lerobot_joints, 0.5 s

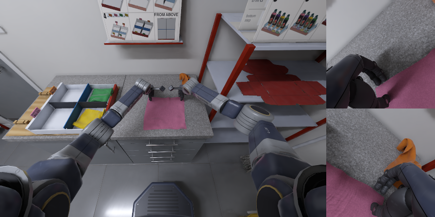R joints 18 66 -85 49 43 -47 43, 692 -128 15, 1 0 -100, 100 2 1, 24, tips 15 27 124, 24 67 125, 6 66 125, -10 40 66, -21 39 59. L joints 6 54 -50 46 21 -54 30, 691 84 14, 1 0 -100, -100 5 -1, 25, tips 14 -27 124, 23 -67 125, 6 -66 125, -10 -40 66, -21 -39 59. Torso joints 652. Base. Head 0 52. Camera 107 0 636, 61 0 -79, 0 -100 0
{"right_j1.pos": 18.3, "right_j2.pos": 65.7, "right_j3.pos": -84.7, "right_j4.pos": 48.5, "right_j5.pos": 42.9, "right_j6.pos": -46.9, "right_j7.pos": 42.5, "right_grip.pos": 25, "right_thumb_x.pos": 15.1, "right_thumb_y.pos": 27.4, "right_thumb_z.pos": 124.1, "right_index_x.pos": 23.7, "right_index_y.pos": 67.0, "right_index_z.pos": 125.3, "right_middle_x.pos": 6.3, "right_middle_y.pos": 66.4, "right_middle_z.pos": 125.0, "right_ring_x.pos": -9.9, "right_ring_y.pos": 40.3, "right_ring_z.pos": 65.9, "right_little_x.pos": -20.9, "right_little_y.pos": 39.0, "right_little_z.pos": 59.4, "left_j1.pos": 6.5, "left_j2.pos": 54.2, "left_j3.pos": -49.9, "left_j4.pos": 45.7, "left_j5.pos": 20.8, "left_j6.pos": -54.2, "left_j7.pos": 29.8, "left_grip.pos": 26, "left_thumb_x.pos": 14.3, "left_thumb_y.pos": -27.0, "left_thumb_z.pos": 123.7, "left_index_x.pos": 23.4, "left_index_y.pos": -66.8, "left_index_z.pos": 125.2, "left_middle_x.pos": 6.3, "left_middle_y.pos": -66.4, "left_middle_z.pos": 125.1, "left_ring_x.pos": -9.9, "left_ring_y.pos": -40.3, "left_ring_z.pos": 66.0, "left_little_x.pos": -21.0, "left_little_y.pos": -39.2, "left_little_z.pos": 59.4, "t1.pos": 651.7, "forward.pos": 0.0, "left.pos": 0.0, "turn_left.pos": 0.0, "pan.pos": 0.0, "tilt.pos": 52.0}

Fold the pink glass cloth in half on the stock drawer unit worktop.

{"right_j1.pos": 18.1, "right_j2.pos": 65.4, "right_j3.pos": -84.8, "right_j4.pos": 48.2, "right_j5.pos": 42.6, "right_j6.pos": -46.5, "right_j7.pos": 42.7, "right_grip.pos": 0, "right_thumb_x.pos": 17.0, "right_thumb_y.pos": 45.9, "right_thumb_z.pos": 119.0, "right_index_x.pos": 22.6, "right_index_y.pos": 57.1, "right_index_z.pos": 123.0, "right_middle_x.pos": 6.3, "right_middle_y.pos": 57.1, "right_middle_z.pos": 122.2, "right_ring_x.pos": -9.9, "right_ring_y.pos": 40.3, "right_ring_z.pos": 63.4, "right_little_x.pos": -20.9, "right_little_y.pos": 39.0, "right_little_z.pos": 57.5, "left_j1.pos": 6.4, "left_j2.pos": 54.0, "left_j3.pos": -50.0, "left_j4.pos": 45.3, "left_j5.pos": 20.7, "left_j6.pos": -53.7, "left_j7.pos": 29.8, "left_grip.pos": 0, "left_thumb_x.pos": 16.6, "left_thumb_y.pos": -46.8, "left_thumb_z.pos": 118.0, "left_index_x.pos": 22.5, "left_index_y.pos": -55.9, "left_index_z.pos": 122.6, "left_middle_x.pos": 6.3, "left_middle_y.pos": -56.3, "left_middle_z.pos": 121.7, "left_ring_x.pos": -9.9, "left_ring_y.pos": -40.3, "left_ring_z.pos": 61.1, "left_little_x.pos": -20.3, "left_little_y.pos": -40.2, "left_little_z.pos": 54.8, "t1.pos": 651.2, "forward.pos": -0.1, "left.pos": -0.1, "turn_left.pos": 0.0, "pan.pos": -0.1, "tilt.pos": 52.0}
